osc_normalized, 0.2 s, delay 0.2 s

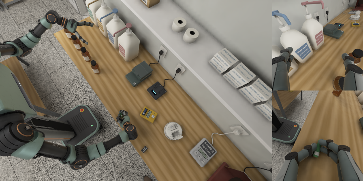R 469 -327 18, 8 70 -71, 91 23 33, 5, tips 0 -10 143, 12 11 144, -12 14 145. L 621 261 252, 64 -58 -51, -74 -64 -21, 126, tips 0 75 145, 12 -74 147, -12 -74 147. Camera 418 -502 1054, 25 23 -94, 79 -61 6

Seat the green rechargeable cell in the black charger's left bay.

[0.050, 0.003, 0.105, 0.001, 0.003, -0.047, 1.00, 0.000, 0.000, 0.000, 0.000, 0.000, 0.000, 0.000, 0.000, 0.000, -0.016, 0.001, 0.069, -0.005, -0.004, 0.000, -1.00, 0.000, 0.000, 0.000, 0.000, 0.000, 0.000, 0.000, 0.000, 0.000]
